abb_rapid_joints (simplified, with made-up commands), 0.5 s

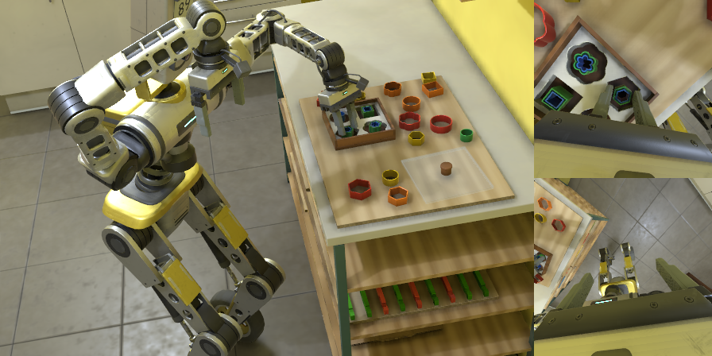R joints 161 28 -115 87 -31 107 -126, 315 -131 417, 0 0 -100, 0 -100 0, 110. L joints 122 104 -121 131 -98 81 10, 319 377 52, 24 -8 -97, -33 -94 0, 35. Torso joints 335. Base. Camera 1130 -1105 1247, -47 63 -62, 85 52 -11
T_ROB_R: MoveAbsJ [160.5,27.6,-115.4,86.7,-30.7,107.4,-125.8], v10, fine, tool0;
T_ROB_R: g_MoveTo 110.0;
T_ROB_L: MoveAbsJ [122.4,104.0,-121.4,131.0,-97.9,80.6,9.6], v10, fine, tool0;
T_ROB_L: g_MoveTo 35.4;
Set_torso [335.4];
Set_base [0.0,0.0,0.0];

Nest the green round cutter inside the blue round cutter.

T_ROB_L: MoveAbsJ [122.7,99.1,-118.5,125.1,-94.5,80.2,9.5], v80, fine, tool0;
